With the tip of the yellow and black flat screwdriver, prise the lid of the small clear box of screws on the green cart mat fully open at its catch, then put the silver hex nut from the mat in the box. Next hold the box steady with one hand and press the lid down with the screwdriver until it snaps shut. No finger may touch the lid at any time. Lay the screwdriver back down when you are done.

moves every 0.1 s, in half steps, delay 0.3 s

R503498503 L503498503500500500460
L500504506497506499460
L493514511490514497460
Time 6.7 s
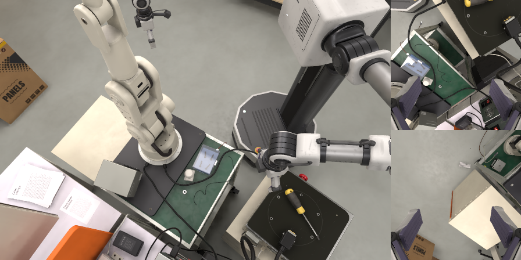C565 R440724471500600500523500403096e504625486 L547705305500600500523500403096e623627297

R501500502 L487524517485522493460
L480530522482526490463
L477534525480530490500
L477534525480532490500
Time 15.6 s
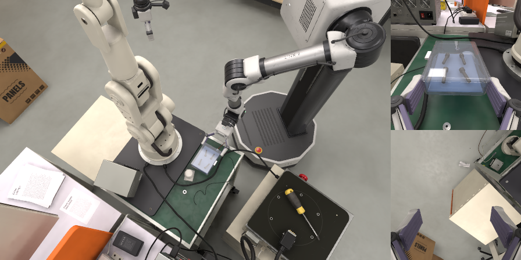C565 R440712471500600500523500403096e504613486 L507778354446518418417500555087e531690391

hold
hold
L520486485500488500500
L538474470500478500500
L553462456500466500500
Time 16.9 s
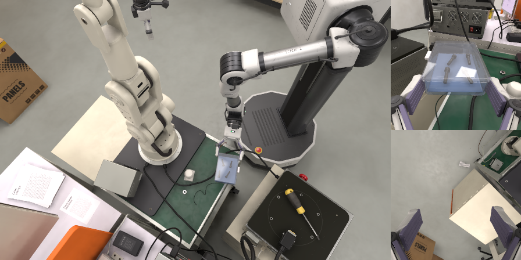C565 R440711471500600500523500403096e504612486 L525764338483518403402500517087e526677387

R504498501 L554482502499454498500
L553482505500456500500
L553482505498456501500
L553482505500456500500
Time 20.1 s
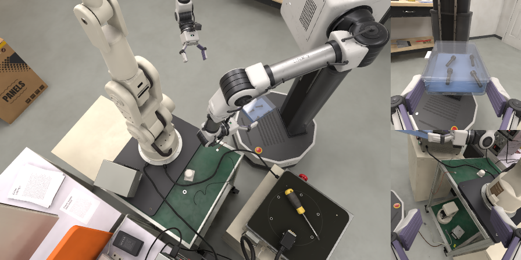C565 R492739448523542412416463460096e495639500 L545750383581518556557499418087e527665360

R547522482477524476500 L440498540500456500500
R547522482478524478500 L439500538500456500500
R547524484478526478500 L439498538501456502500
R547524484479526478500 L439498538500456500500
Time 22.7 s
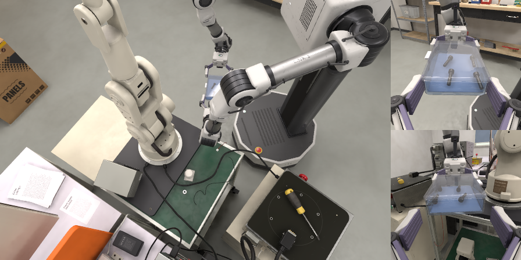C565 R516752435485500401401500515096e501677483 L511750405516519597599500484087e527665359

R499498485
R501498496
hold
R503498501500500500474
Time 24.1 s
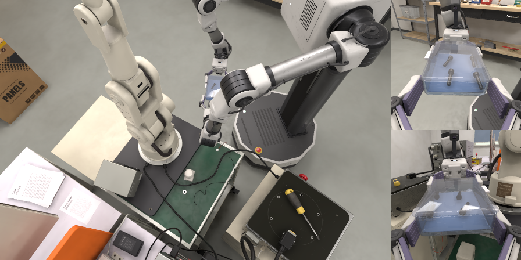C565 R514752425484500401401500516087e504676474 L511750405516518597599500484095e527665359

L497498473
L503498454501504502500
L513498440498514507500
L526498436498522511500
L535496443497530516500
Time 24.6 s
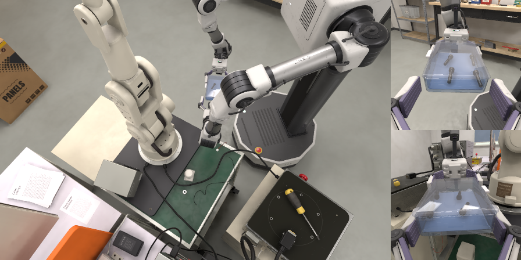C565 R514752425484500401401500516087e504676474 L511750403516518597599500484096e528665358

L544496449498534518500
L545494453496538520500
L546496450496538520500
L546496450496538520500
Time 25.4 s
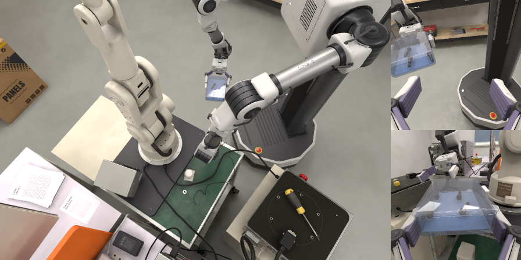C565 R514752425484500401401500516087e504676474 L523750381543527586586517451096e531663348

L544498451496538520464
L544500451496538518500
L546500450496538518500
L544500451496538518500
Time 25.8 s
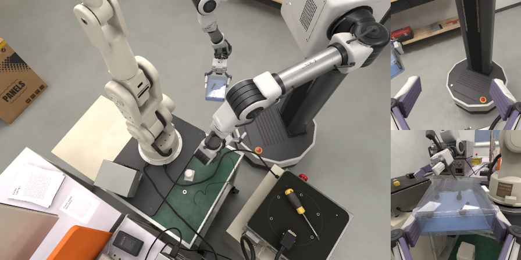C565 R514752425484500401401500516087e504676474 L532750371559535572568526432096e531658346

L544500449496538520500
L544500449496538520500
L544500449496538518500
L542502449496538518500
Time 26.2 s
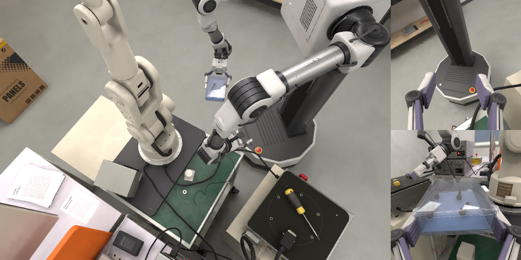C565 R514752425484500401401500516087e504676474 L542750359571547553542533415060e532652343

L542502449496538518500
L542502449496538520500
L542502449496538520500
L544504451494538519500
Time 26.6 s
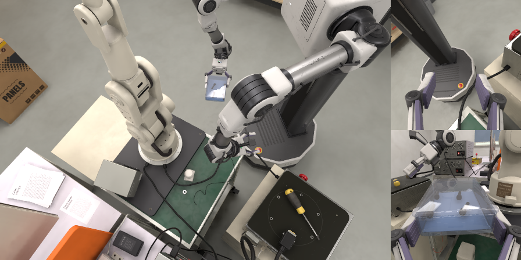C565 R514752425484500401401500516087e504676474 L550751348575557534515535408060e534645340

L544504449494538519500
L542504449496538518500
L540504450496536518500
L540506452496536518500
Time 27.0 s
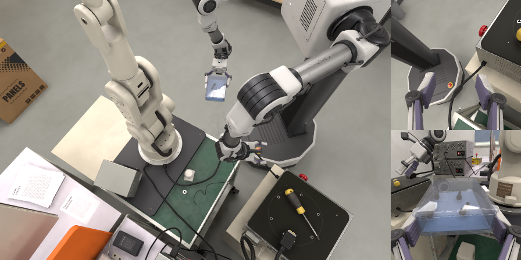C565 R514752425484500401401500516087e504676474 L557752339573566517491534406060e537638335

L542506451496538520500
L542506451495538521500
L542506451495536521500
L540506452496536518500
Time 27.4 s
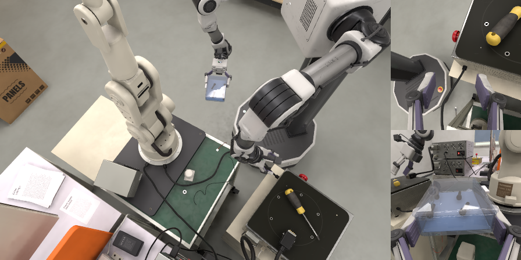C565 R514752425484500401401500516087e504676474 L566753328565576498464529411060e544634327

L540506450496538518500
L540506450496538518500
L540508452495536521500
L540508452495536521500
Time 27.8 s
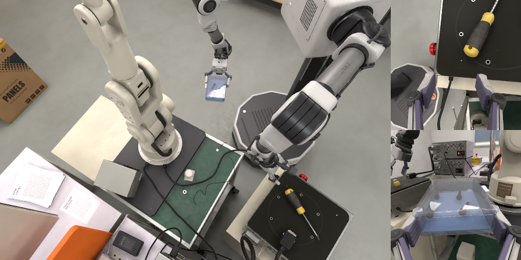C565 R514752425484500401401500516087e504676474 L575755317550584480437519424060e556632314

L537506455496534518500
L534504463495530517500
L523504475496520512500
L513500489496510506500
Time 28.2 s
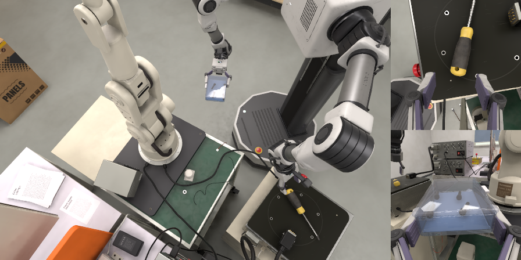C565 R514752425484500401401500516087e504676474 L582757306531589468419508443060e579635299

R499500503
L499496503
hold
L504502501500500500490
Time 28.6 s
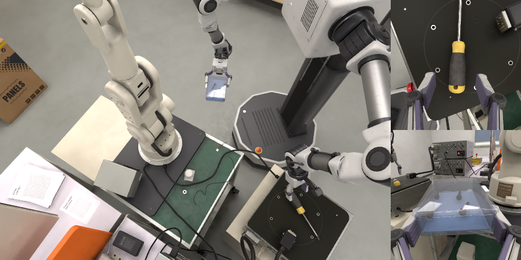C565 R515752425484500401401500516087e504676474 L587759300519591463411500455060e603641291

L506518494
L506536487
L505546483
L504546486
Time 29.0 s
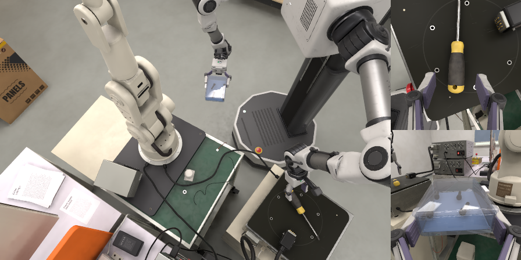C565 R514752425484500401401500516087e504676474 L587759300519591462411500455056e602641291

L504540488
L506530492
L505516496
hold
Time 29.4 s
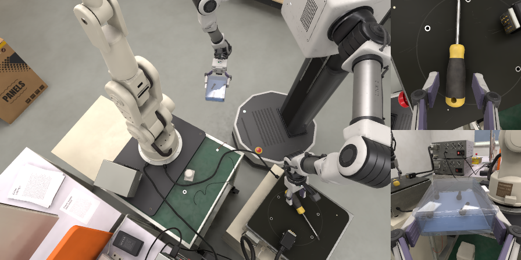C565 R514752425484501401401500516087e504676474 L588768297519591462411500455050e589644294

hold
L501496502500500500460
L501498502500500500460
L501498502500500500460
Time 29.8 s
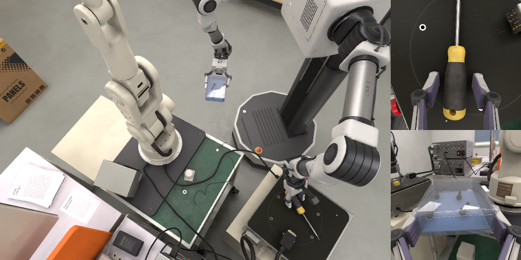C565 R514752425484500401401500516087e504676474 L588772295519591462411500455050e584647296

L501498502500500500467
hold
hold
hold
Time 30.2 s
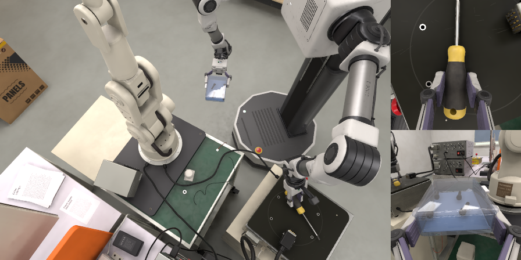C565 R514752425484500401401500516087e504676474 L588772295519591463411500455033e584647296

hold
R504498501500490500500 L499470515
R509498497500480500500 L491444529498498501500
R513498493498470501500 L476436540497486499500
R514498493498464501500 L463446545495474498500
R512500492500462500500 L451464542494466496500
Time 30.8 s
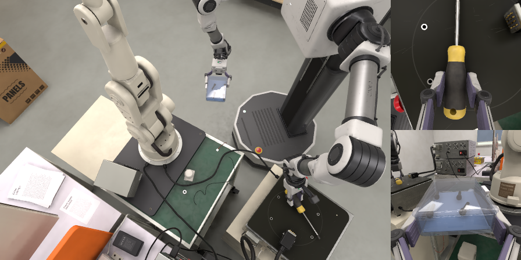C565 R514752424488500401401500512087e504676474 L588769297519591463411500455033e586646295

R512500492500462500500 L450480539494462494500
R516498490500462500500 L451490536494460494500
R518496492501462502500 L454490537494460496500
R518496492501462502500 L454490537496460495500
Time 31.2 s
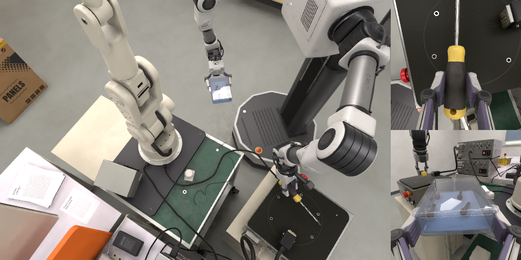C565 R517752422512500401401500488087e503675476 L580760305527589464420500440033e577637299

R516498492500462500500 L454490537496460495500
R516500492500462500500 L452492538496462495500
R516500492500462500500 L452494538496462495500
R516498492500462500500 L452494538498460494500
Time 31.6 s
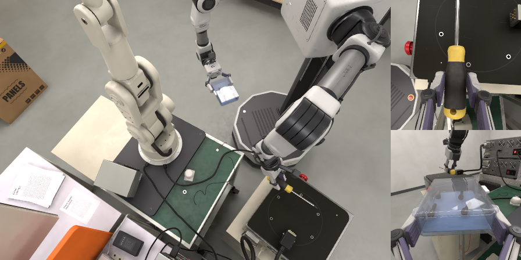C565 R520752420539500408408500461087e503673474 L570758312540586470440500420033e556634313

R514496493500462500500 L452494538498460494500
R516496492500462500500 L452496538500460494500
R516498492500462500500 L452496538500460494500
R514498493500462500500 L452498538500460494500
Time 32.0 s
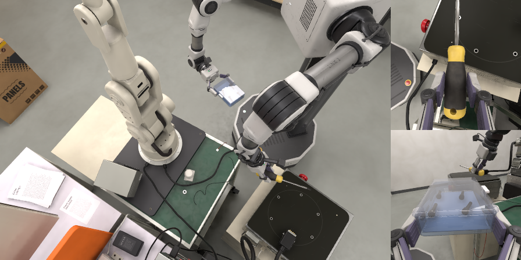C565 R523752418562500421421500438087e505675471 L560757319551584480464500407033e545634326

R514498493498462501500 L453498540500460494500
R513498495498468501500 L451500541502460493500
R514498497500474500500 L453500540502460493500
L451500541502460493500
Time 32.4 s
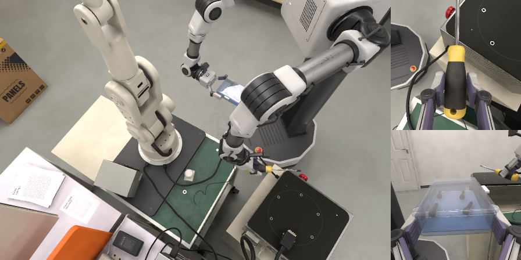C565 R525752417579501438438500421087e508679466 L552757325558581492487500401033e538636333

R504498501500494500500 L453500540502460493500
L452502538502460493500
L452502538502460493500
L452504538504460494500
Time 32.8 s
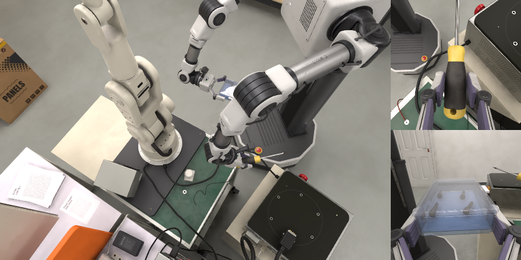C565 R527752415589501454454500411087e512683463 L541758333562578509515500401033e535641339

L451504541504458494500
L452504538504460494500
L452504538504460494500
L452506538507460495500
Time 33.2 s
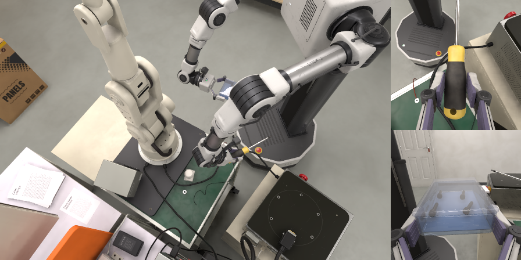C565 R527752415589501455455500411087e512684463 L531758340561575527541499409033e533648341

L451506541507458495500
L450506539505458496500
L451506541505460496500
L454504544508460497500
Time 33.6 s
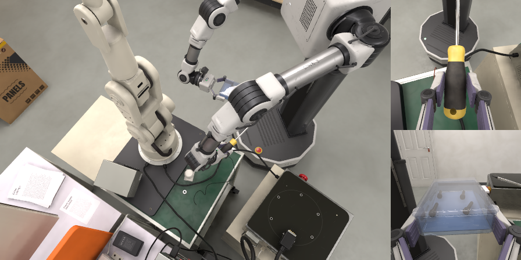C565 R527752415589501455455500411087e512684463 L519760348553571547567500426033e532656343

L462504549508462497500
L486500550504474499500
L506498547502488499500
R503496503 L511496530
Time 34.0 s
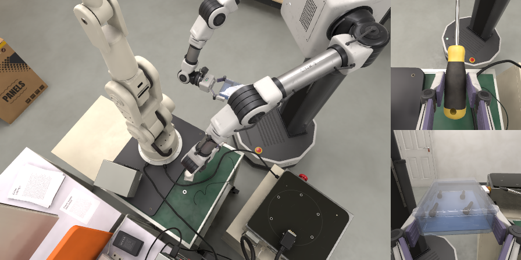C565 R527752415589501455455500411087e512684463 L509762356539567563585500447033e532662344

hold
hold
hold
hold
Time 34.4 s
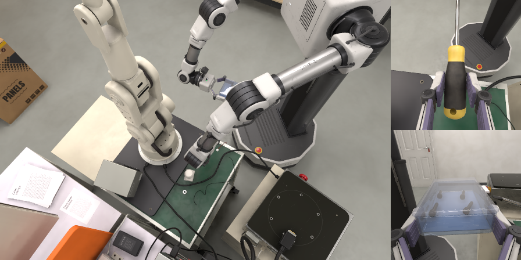C565 R527752415589501455455500411087e512684463 L509762364534566567589500454033e531660346

L503496503
hold
R502496506
hold
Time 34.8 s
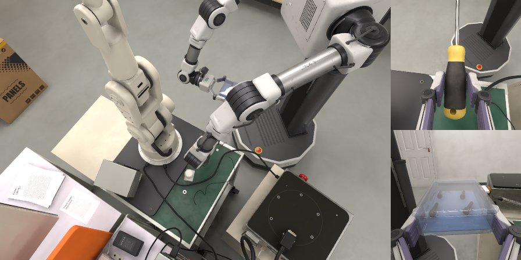C565 R527752415589501455455500411087e512683463 L509762363534566567589500454033e531660346

hold
hold
L505494513502500499500
L508492523502502499500
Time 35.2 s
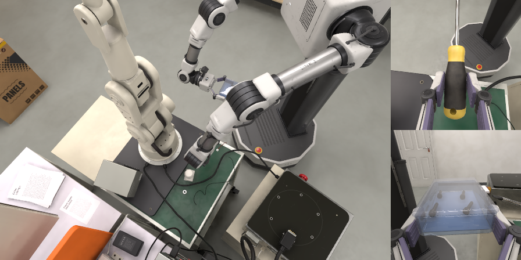C565 R527752416589501455455500411087e511683463 L509762363534566567589500454033e531660346

R503498503 L510492522502502499500
L507494514
L505490507
L501486504
L503480503
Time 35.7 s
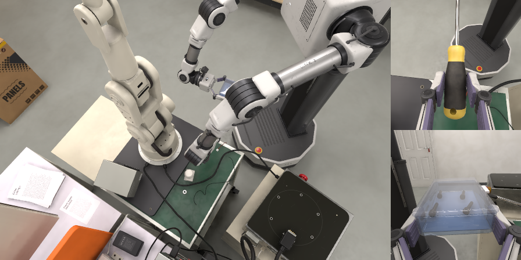C565 R527752416589501455455500411087e511683463 L510761366535565567589500454033e531659347

L503478503
L503484503
hold
hold
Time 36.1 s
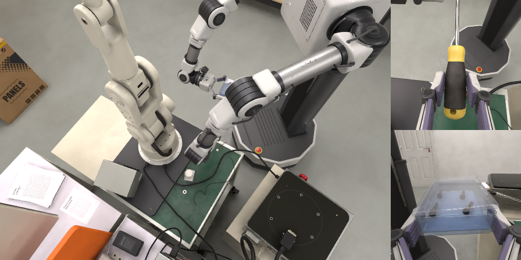C565 R527752416589501455455500411087e512683463 L510759367535565567588500453033e530657347

hold
hold
hold
L502496506
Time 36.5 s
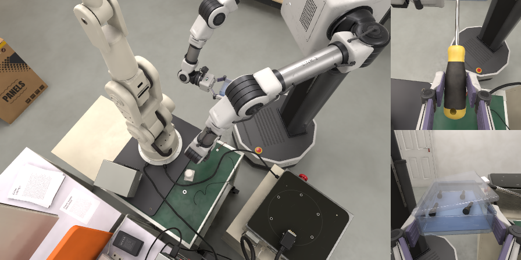C565 R527752416589501455455500411087e512683463 L510757367535565568589500454033e530655347

hold
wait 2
L504486505
L505474507
L508464510
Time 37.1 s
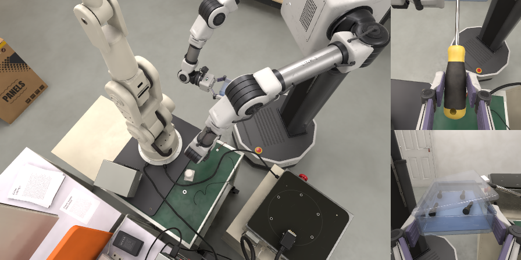C565 R527752416589501455455500411087e512683463 L510757367536565568588500453033e530655347

L512466509
L521480499
L528496490
L527508499
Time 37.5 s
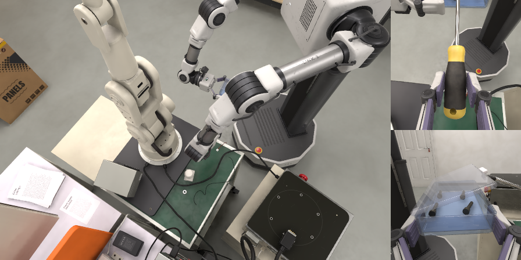C565 R527752416589501455455500411087e512683463 L511753368535565568589500454033e530650347

L520510516
L516492528494502502500
L515466531487502507500
L514444529484500510500
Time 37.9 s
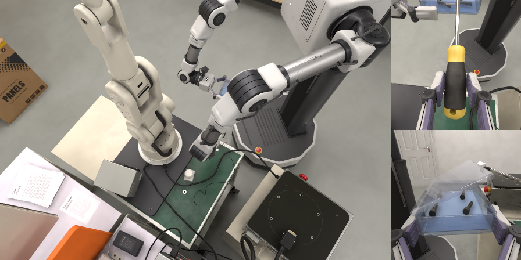C565 R527752416589501455455500411087e512683463 L515752367535565568589500454033e531647345

L516436526484500508500
L514432529482500508500
L516432535480502509500
L518434538477500512500
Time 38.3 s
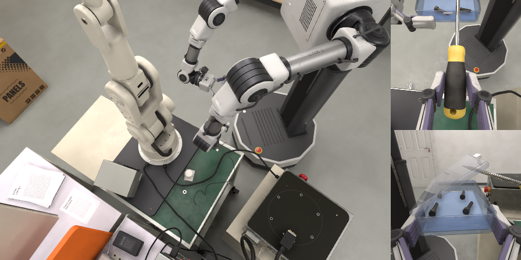C565 R527752416589501455455500411087e512683463 L518747373533571563588501453033e531636348

L521440541477500512500
L521448543476500510500
L522458539480502509500
L518476534487500507500
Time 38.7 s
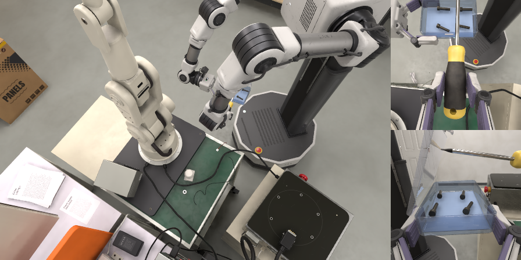C565 R527752416589501455455500411087e512683463 L521734379527582551588500453033e533615356

L516492526494500502500
L511500519
L507502513
hold
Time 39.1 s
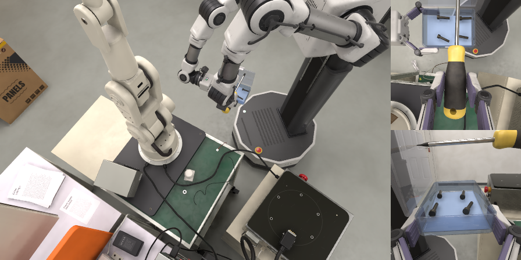C565 R527752416589501455455500411087e512683463 L525726386520590538588500453033e536602372

L506500504
hold
hold
hold
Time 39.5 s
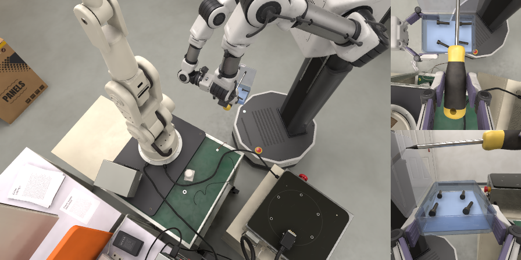C565 R527752416589501455455500411087e512683463 L526727389521590538588499453033e536602376

L488498477
L474500450
L459510425
L455522414498500501500
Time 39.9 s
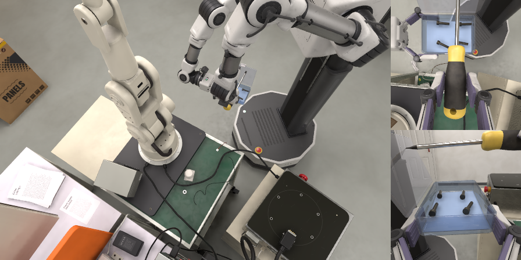C565 R527752416589501455455500411087e512683463 L526727389521590538588499453033e536602376

L449528408
L450530412
L451540415496498501500
L457552424
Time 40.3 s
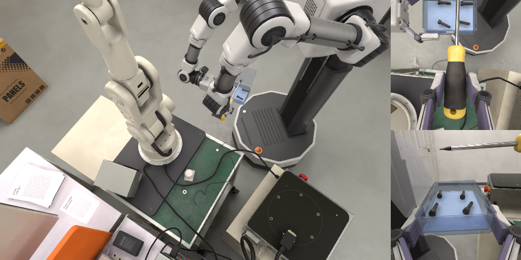C565 R527752416589501455455500411087e512683463 L519729376521590539588500453033e536606361

L465572442497496503500
L474588462497494503500
L481600475498494501500
L482602479498492501500
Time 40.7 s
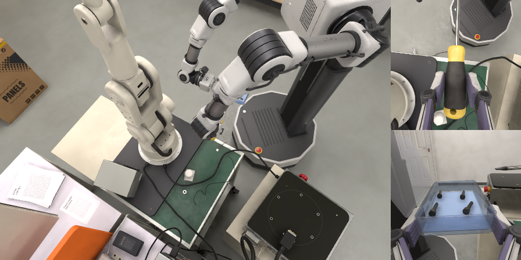C565 R527752416589501455455500411087e511683463 L509737358520590538589499454033e535619348

L482604479499492503500
L482602479499492503500
L485596482499494503500
L489588487499494503500
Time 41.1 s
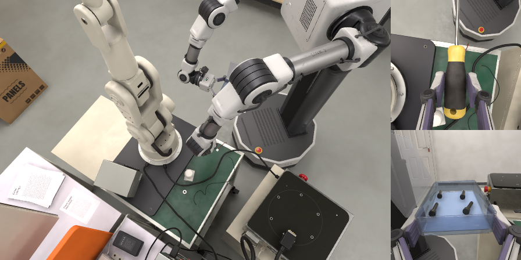C565 R527752416589501455455500411087e511683463 L505754352520590539590499457033e532639345

L494570494
L497554499
L501540502
L501532504
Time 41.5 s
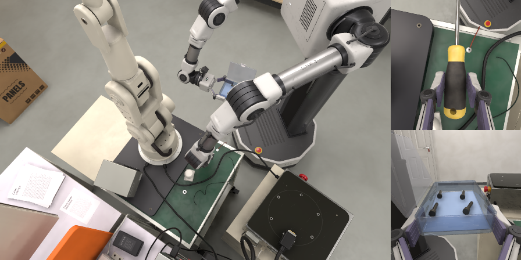C565 R527752416589501455455500411087e511683463 L500776347517590539592499462033e532661345

L501518504
L501506502500498500517
hold
hold
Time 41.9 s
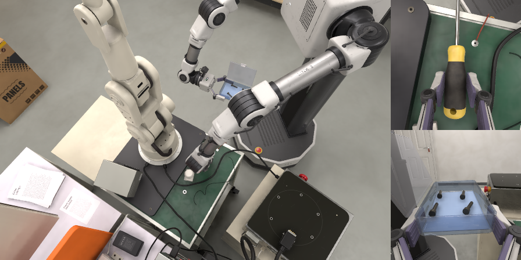C565 R527752416589501455455500411087e511683463 L500786347516591539593500462033e533673347

L503496503
hold
hold
hold
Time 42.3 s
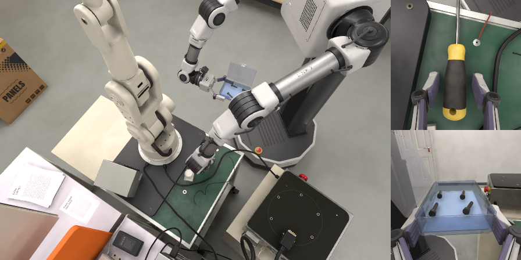C565 R527752416589501455455500411087e512683463 L500787347516590539593499463050e534674347

hold
hold
hold
L497470491
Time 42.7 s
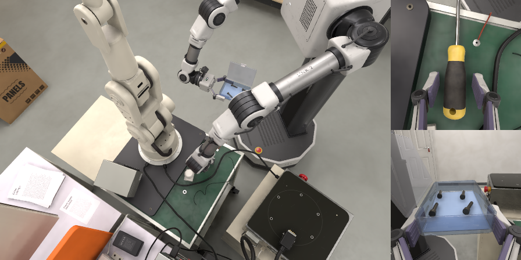C565 R527752416589501455455500411087e512683463 L500787347516591539593500463050e534674347

L490444476497502503476
L479430457487504507500
R502496499500502500500 L470436445478506510500
R496496489500512500500 L462450439471508514500
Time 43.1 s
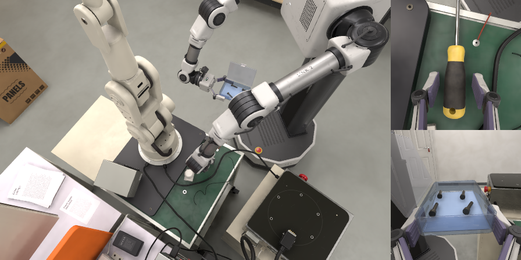C565 R527752416589501455455500411087e512683463 L500786346516590539593499463050e534673346

R487494475500522500500 L461464442465508516500
R480492462500532500500 L459474442464508517500
R475490454500538500500 L459474444464508519500
R474490450500542500500 L459476442464510519500
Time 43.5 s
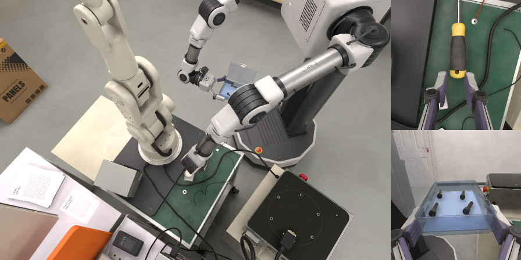C565 R527752415588501452452500412087e511683463 L494774336511596527591501460026e532660343

R474490450500542500500 L459480442464510519500
R479492457500538500500 L459500444462508518500
R482492466500532500500 L462524446462508518500
R487494481 L466540452467508516500
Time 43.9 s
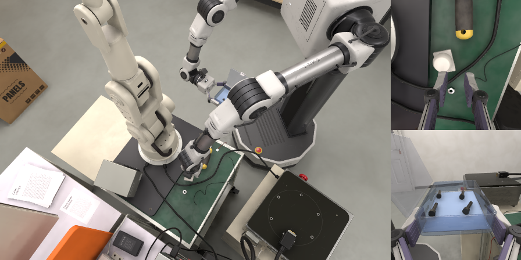C565 R522751407576501435435500424087e510679462 L486770325501600506589502455026e532653343

R496498495498508501500 L472540461473506514500
L483526476482504510500
R503498503 L495510493
hold
